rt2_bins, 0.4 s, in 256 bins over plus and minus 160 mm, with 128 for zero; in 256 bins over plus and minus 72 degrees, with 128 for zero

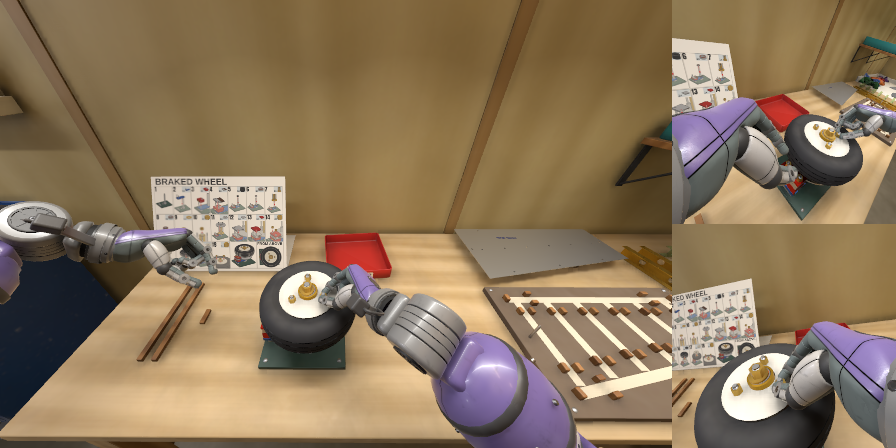R 451 21 988, 20 70 -69, 98 -19 9, 0, tips 18 40 122, 16 57 123, 7 45 64, -10 43 57. L 454 247 1046, -32 -67 -67, -90 43 0, 9, tips 15 -30 125, 15 -64 125, 6 -44 74, -10 -40 66. Base. Head 0 34. Camera 164 0 1358, 83 0 -56, 0 -100 0

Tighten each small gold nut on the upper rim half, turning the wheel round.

0 128 128 128 128 128 120 255 129 138 123 130 118 123 128 128 127 128 128 128 128 128 128 128 128 128 231 128 128 128 128 128 128 128 128 128 128 128 128 128 128 128 128 128
